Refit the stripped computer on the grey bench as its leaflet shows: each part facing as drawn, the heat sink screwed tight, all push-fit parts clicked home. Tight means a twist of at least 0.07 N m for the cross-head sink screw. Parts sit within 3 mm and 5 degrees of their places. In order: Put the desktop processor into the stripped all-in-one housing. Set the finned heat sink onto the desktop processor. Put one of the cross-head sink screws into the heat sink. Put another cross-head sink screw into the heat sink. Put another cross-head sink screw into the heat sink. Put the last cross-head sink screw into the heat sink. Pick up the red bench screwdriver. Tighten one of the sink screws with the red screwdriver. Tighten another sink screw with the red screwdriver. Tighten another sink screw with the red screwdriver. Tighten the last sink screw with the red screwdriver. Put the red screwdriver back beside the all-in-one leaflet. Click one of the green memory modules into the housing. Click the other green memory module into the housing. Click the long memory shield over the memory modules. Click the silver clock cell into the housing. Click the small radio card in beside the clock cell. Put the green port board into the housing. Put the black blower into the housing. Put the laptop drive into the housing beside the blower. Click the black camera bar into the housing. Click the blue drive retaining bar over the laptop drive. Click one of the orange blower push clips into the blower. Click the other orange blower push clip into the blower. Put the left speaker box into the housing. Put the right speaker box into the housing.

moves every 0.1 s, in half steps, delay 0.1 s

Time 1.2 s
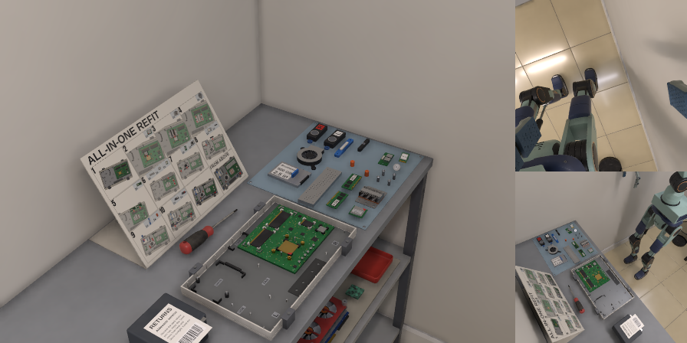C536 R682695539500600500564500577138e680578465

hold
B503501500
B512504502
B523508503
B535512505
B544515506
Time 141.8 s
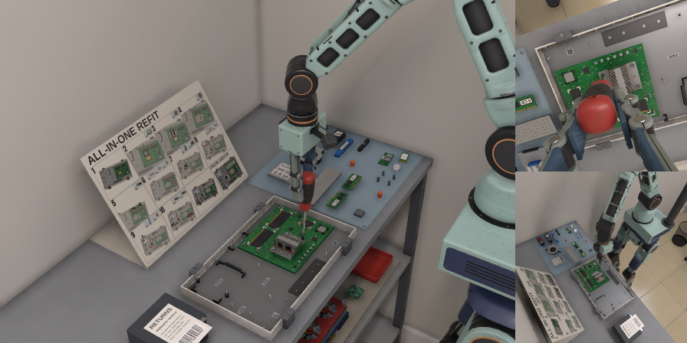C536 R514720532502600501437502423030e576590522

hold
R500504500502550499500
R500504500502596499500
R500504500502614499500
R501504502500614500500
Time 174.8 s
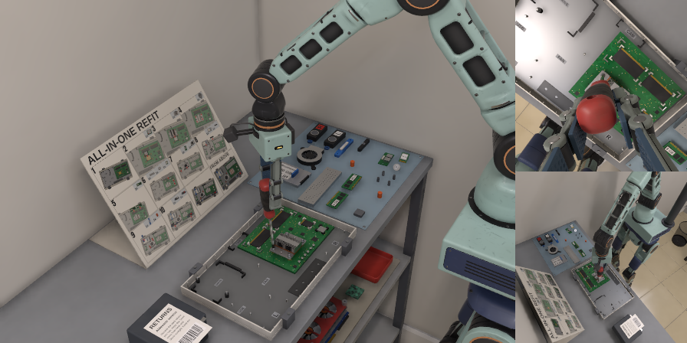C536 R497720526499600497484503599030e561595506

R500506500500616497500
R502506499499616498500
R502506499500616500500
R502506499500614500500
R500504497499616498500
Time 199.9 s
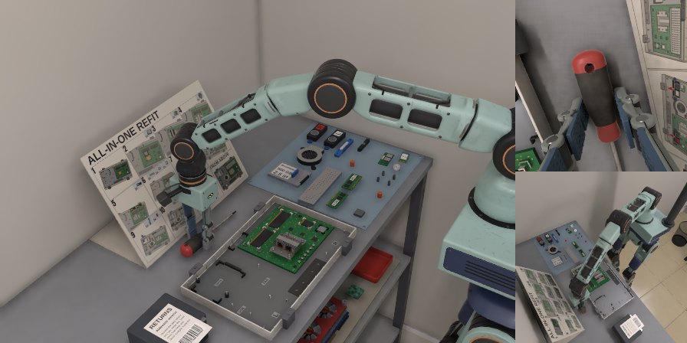C536 R452762539500600500419500558044e527651521

hold
hold
R500484500
R500452500
R515430506
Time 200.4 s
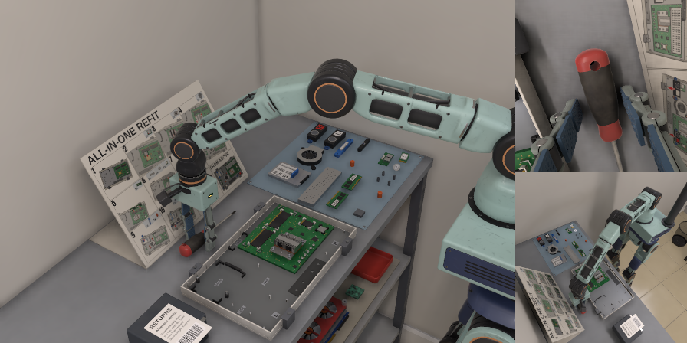C536 R452759539500600500419500558049e528647521

R546432518
R573452530e538408511
R590476539
R598496539499498498500
R603500542
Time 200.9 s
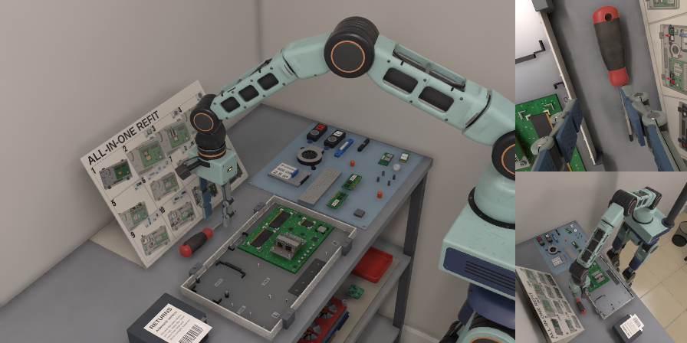C536 R469747545499600500418500558049e539625525

R602500541
R602500541
R602500541
R600498542
R602500541
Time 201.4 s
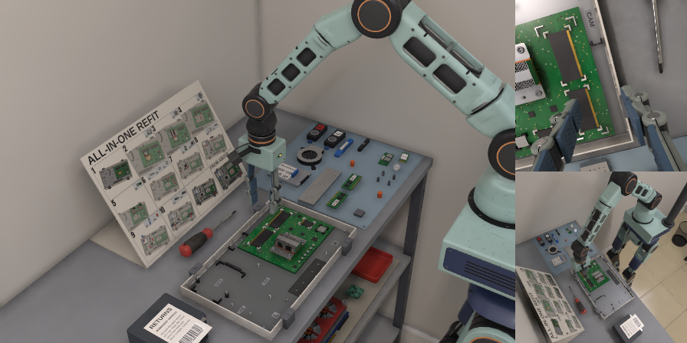C536 R497747557499600500418500557049e553612532

R602500541
R602500541
R599500540
R598502539
R595502538
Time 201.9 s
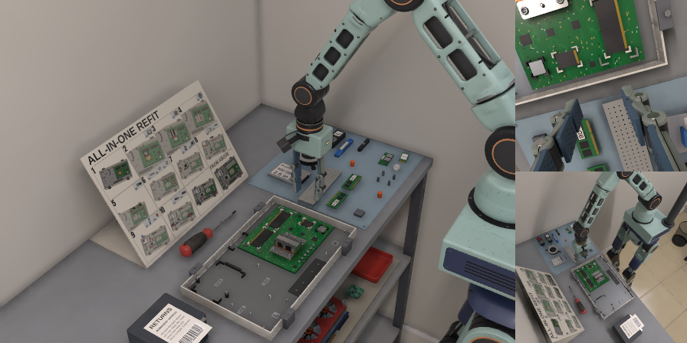C536 R525747568499600500418500557049e567604540

R579512531
R547528519
R523530510500498497500
hold
hold
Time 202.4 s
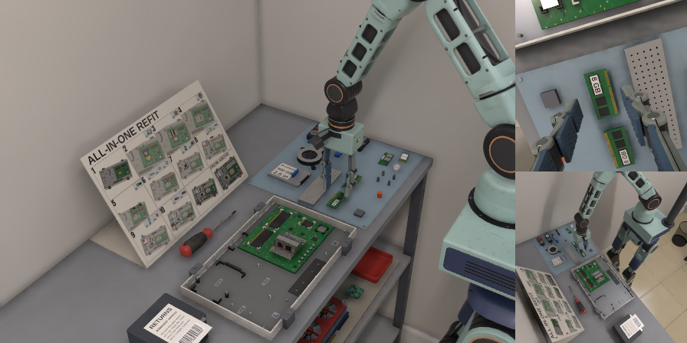C536 R539752574500600499417500556049e571606545

hold
hold
R500518500500500500494
R500534500e480522510
R498536501
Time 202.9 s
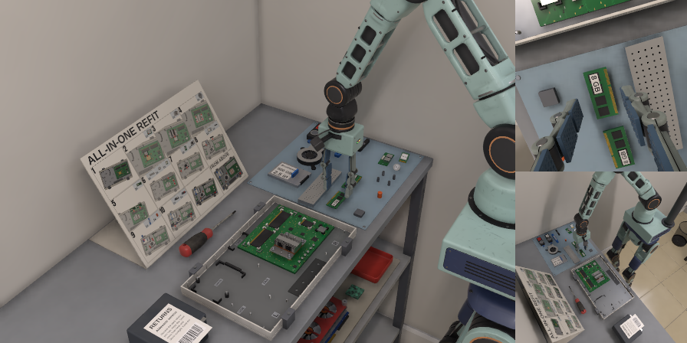C536 R540754574500600500417501557043e569608546

R498528501
R501516502
hold
hold
hold
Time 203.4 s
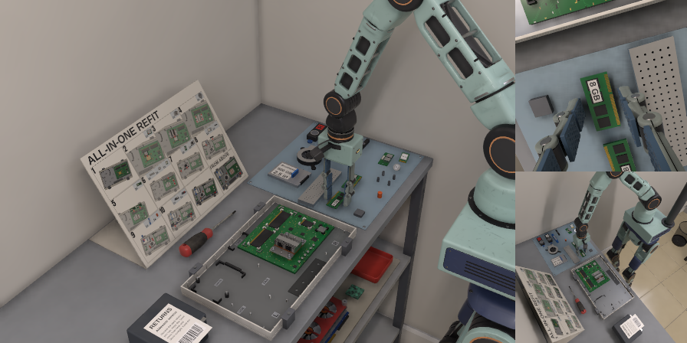C536 R539759574500600500417501556043e567611548

R500500500501500502470
hold
R500500500500500500500
hold
hold
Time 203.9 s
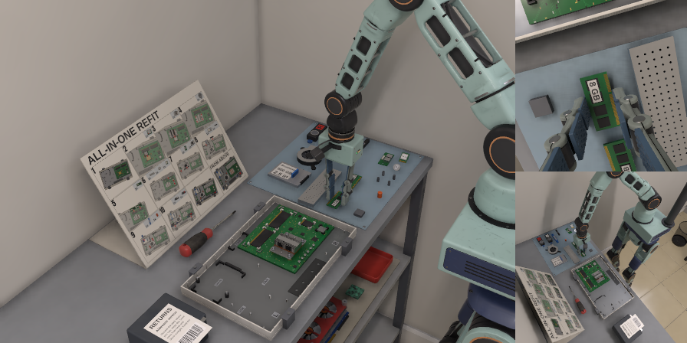C536 R539759574500600500417500556029e567611548

hold
R497482500
R495448496
R477436483
R447452460
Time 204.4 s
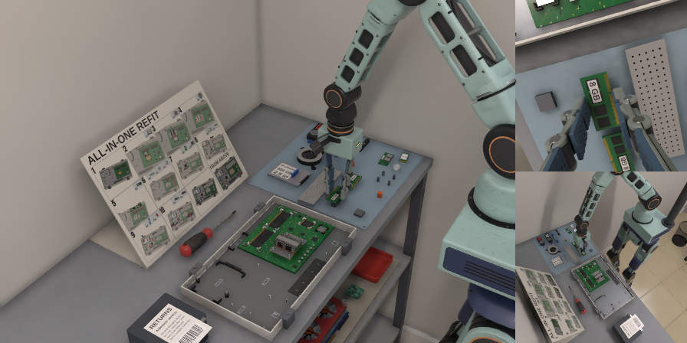C536 R537751572499600500418499557029e570605543

R421476442
R410492435
R410498435
R410500435
R411500432
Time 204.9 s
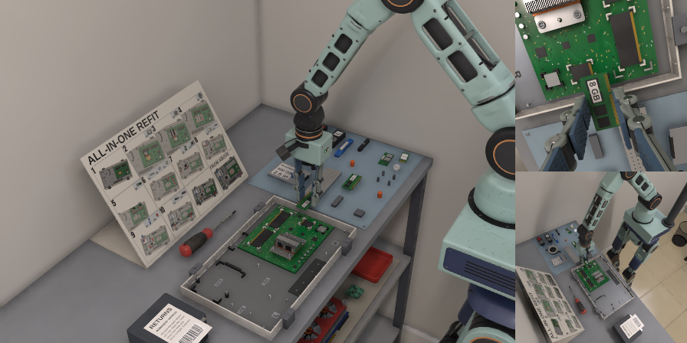C536 R514747556500600500418500557029e558606532

R412502434e452520456
R411504437
R416508439
R436520453
R465536474
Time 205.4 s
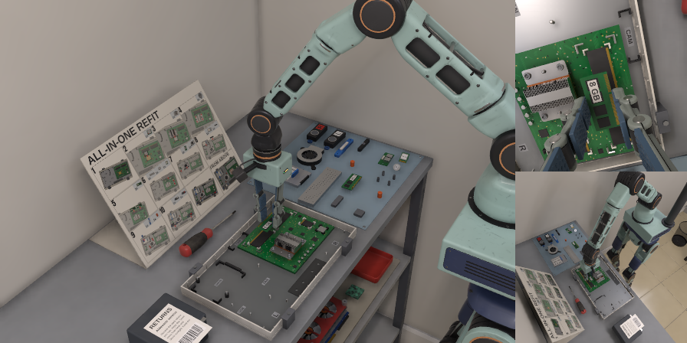C536 R492750539501600500418501557029e546613521

R487536490498500501500
hold
R500502500
hold
hold
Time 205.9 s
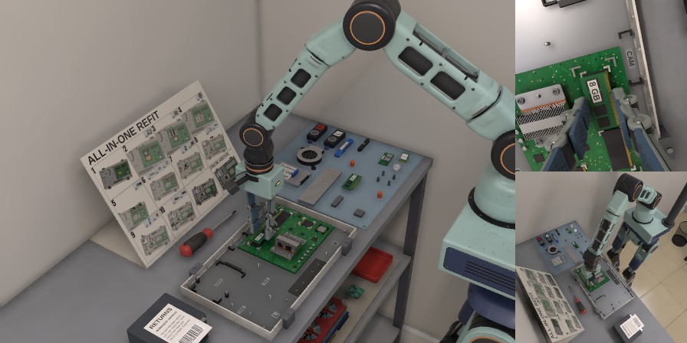C536 R490754538500600499418501557029e543617522

R498502501
R497504502
R497510502
R498514501
R500514500501500502500
R502512499
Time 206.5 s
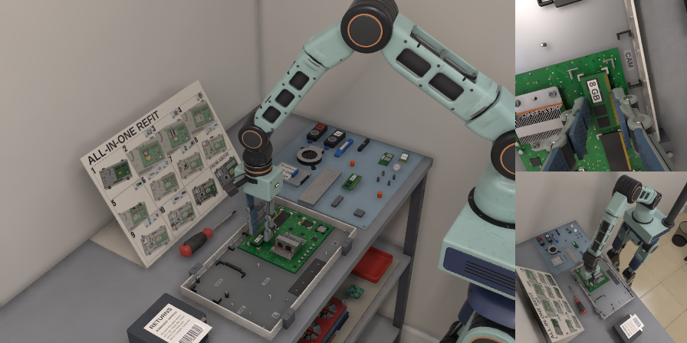C536 R490756538500600499418501557029e542619522

R502508499
hold
hold
R500508500
R500514500
R500520500
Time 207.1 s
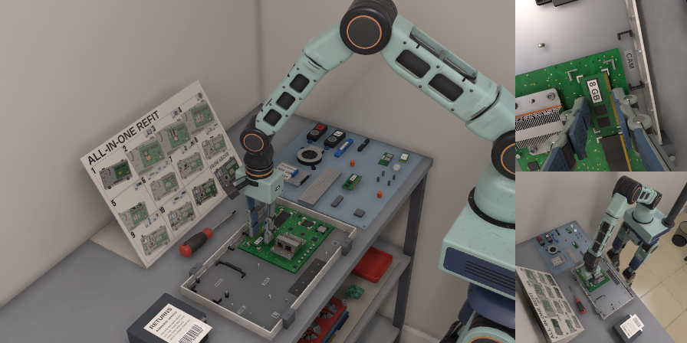C536 R490757538500600500418500557029e542619522

R500526500
hold
R500522500
R500514500
R500504500
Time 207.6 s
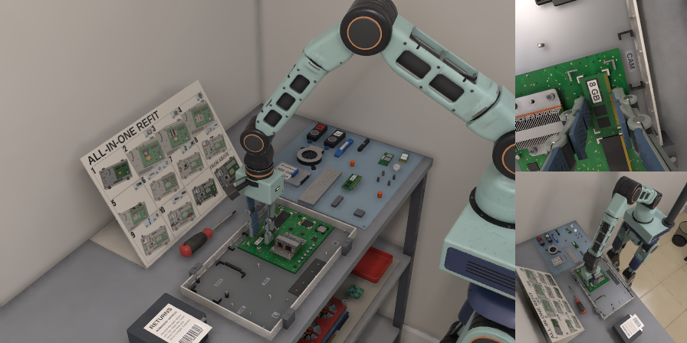C536 R490758538500600500418500557029e542619522

R500498500
R500494500
hold
hold
R500494500500500500514
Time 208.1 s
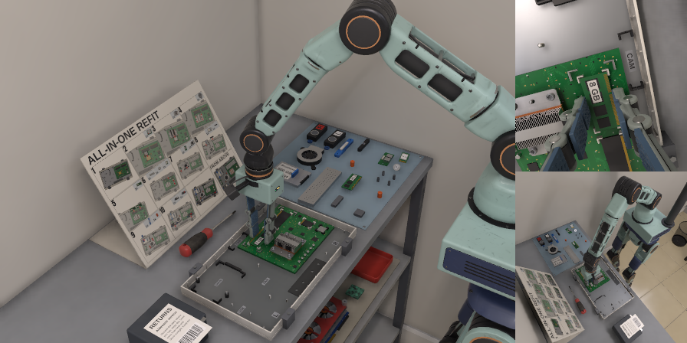C536 R490758538500600500418500557029e542619522

hold
hold
R500500500
R501484502
R505454504
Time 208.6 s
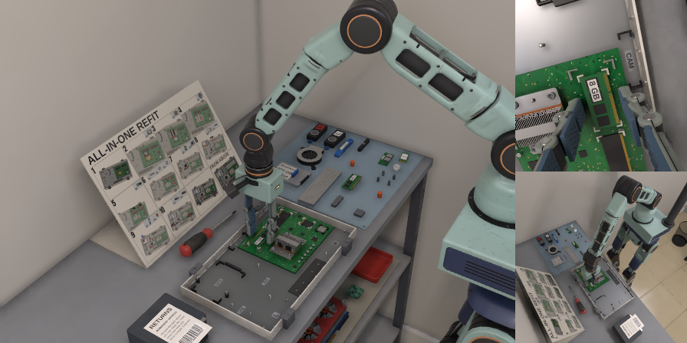C536 R490756538500600500418500557043e543617522

R522444519502500499500
R548456544506498495500
R569478561510498493500
R575492566511498492500
R578498569511500492500
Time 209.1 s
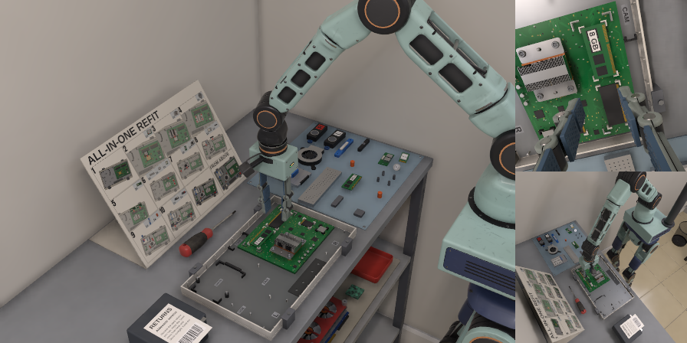C536 R503746550504600506417499556043e551608523

R578500569511500492500e512488503
R581500569511498492500
R578500566511498492500
R579500571511500492500
R578500569511500492500
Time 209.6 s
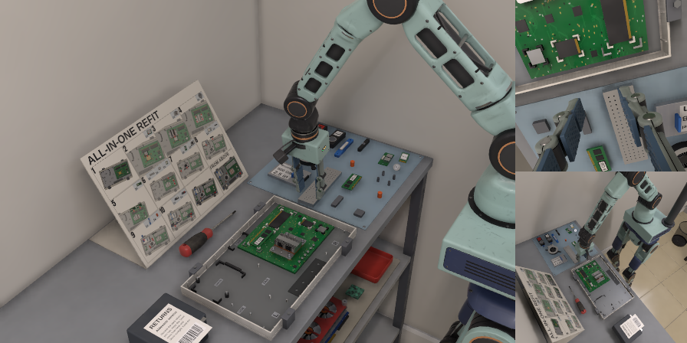C536 R525746569510598516416500555043e555605526

R578500569513498490500
R577500567513498490500
R574500567512500493500
R574504564511500494500
R559514551508498494500
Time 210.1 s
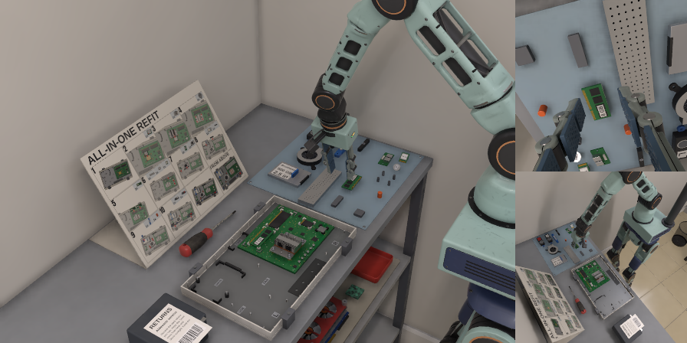C536 R546746588517595526416500554043e558605530

R535528529506498495500
R515526513
R502514503
hold
R500500500
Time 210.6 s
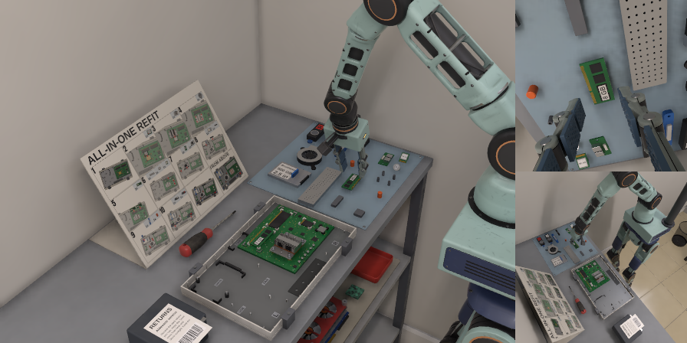C536 R550751592518594529415500553043e555609532

hold
R500508500
R498526501
R498536501
R499534498
R499522498
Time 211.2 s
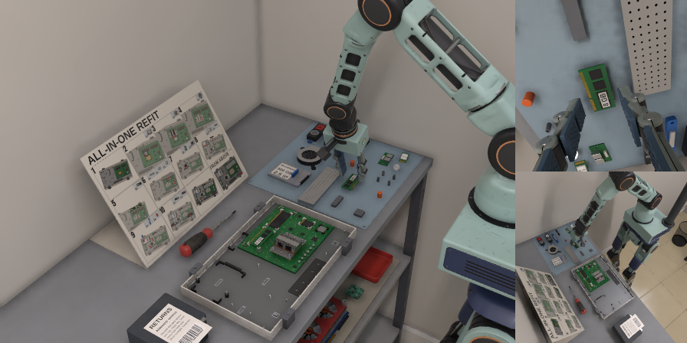C536 R550757592519594529416500554043e551614534

R500510500
hold
hold
hold
R500500500500500500470
hold
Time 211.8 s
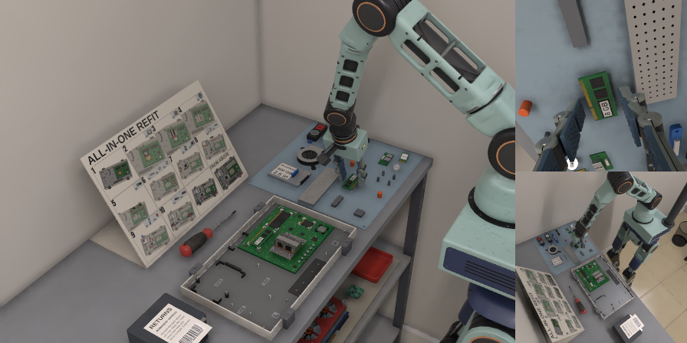C536 R550759592518594529415500553043e551615534

hold
hold
hold
hold
R499484498500504500500
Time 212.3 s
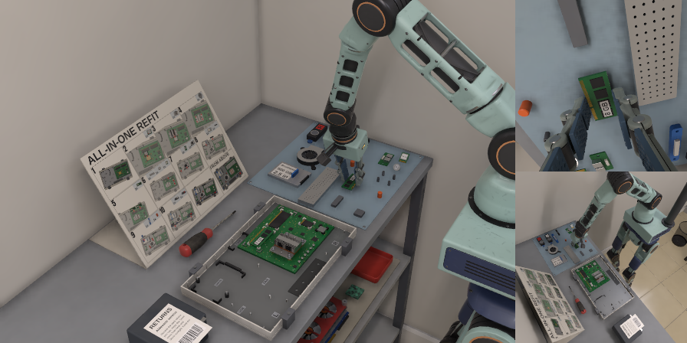C536 R550759592518594529415500553029e550615534

R498454497500508500500
R492442493500526500500e520466480
R485452487500550500500e503486480
R471470479499568498500e486506485
R464486472499574498500e474522492
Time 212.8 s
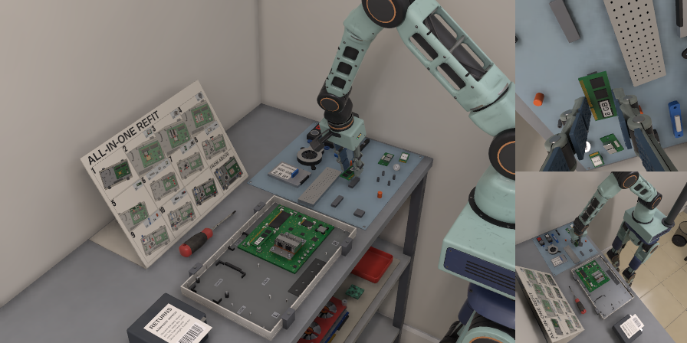C536 R548747590525594524433499574029e553610530

R461496469500574500500e470530497
R461500469500572500500e474532502
R459502469498572501500e476532505
R459502469498572501500
R461500469500572500500
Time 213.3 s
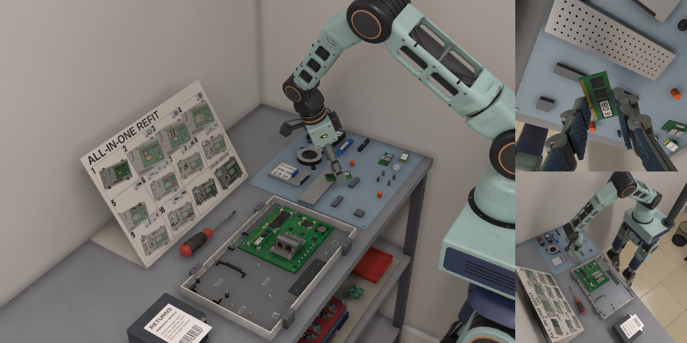C536 R537746581535594501497500600029e545619530

R461500469500572500500
R459500469501572502500
R460502470500572503500
R460500470498574501500
R460500470498572501500
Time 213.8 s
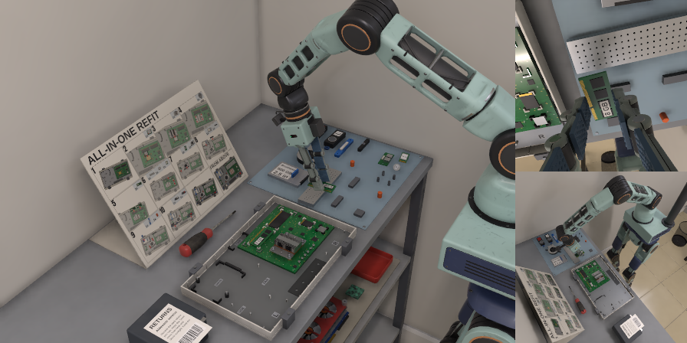C536 R526746573527594479561500579029e543624532

R460500470500572500500
R460500470500572500500
R459502469501572502500e500494490
R459500469500572503500e501488484
R460498470498572501500
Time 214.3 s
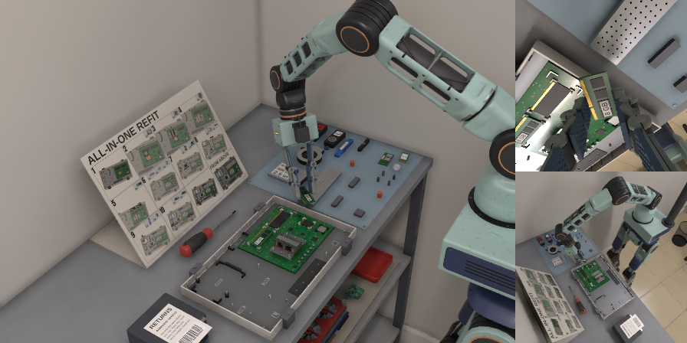C536 R515747564508594466598499522029e543623531

R459500473500572500500
R458506472500572500500
R461510472501572502500
R469520479501562502500
R482532486500540500500
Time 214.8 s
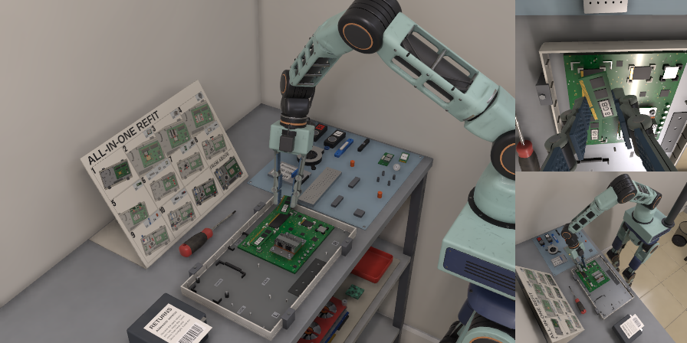C536 R504748556485594469589500455029e543619525

R491532494500520500500
R497518500
hold
R502500499500500500500
hold
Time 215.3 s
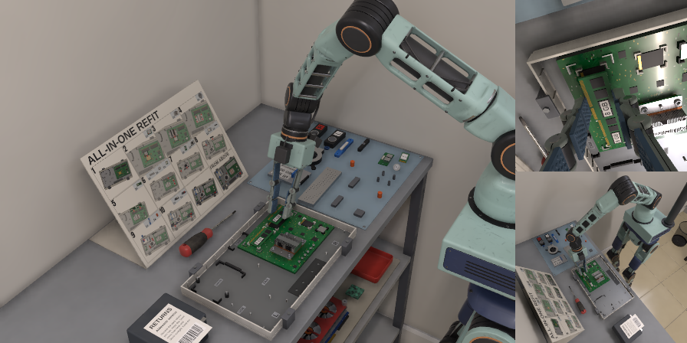C536 R502753555481594471582500443029e542621526

R500504500
R500512500
R500516500
R500516500
R500512500
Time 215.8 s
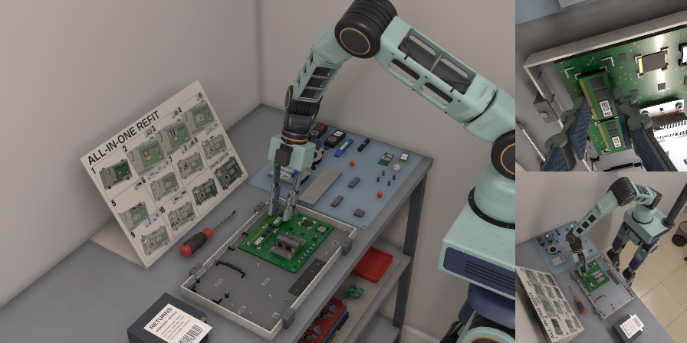C536 R502756555481594471582500443029e541623527

hold
hold
R502508499
R502514499
R502520499
R502524499
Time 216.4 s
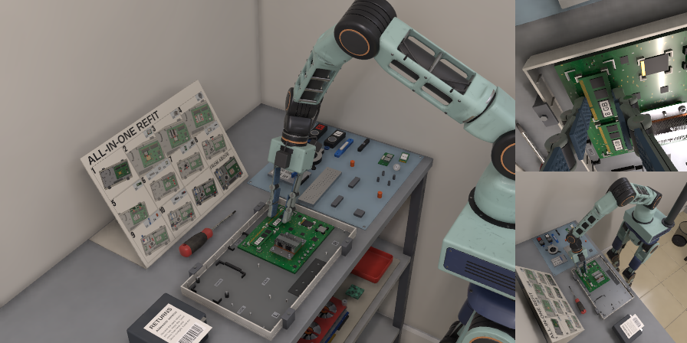C536 R502757555480594471582500443029e541623527

R502524499
R502520499
R502510499
R502502499
R502496499
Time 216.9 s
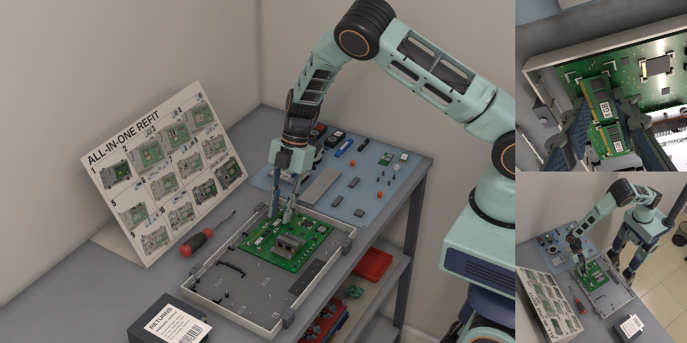C536 R502757555480594471582500443029e541623527

R502492499e497498490
R502490499
hold
hold
R502490499499500498530
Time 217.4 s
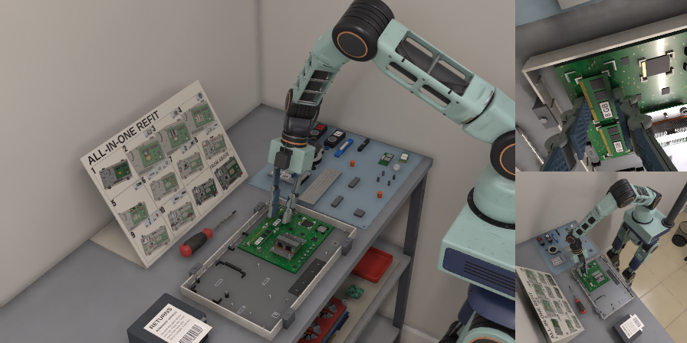C536 R502757555480594472582500443029e541623526

hold
hold
hold
hold
hold
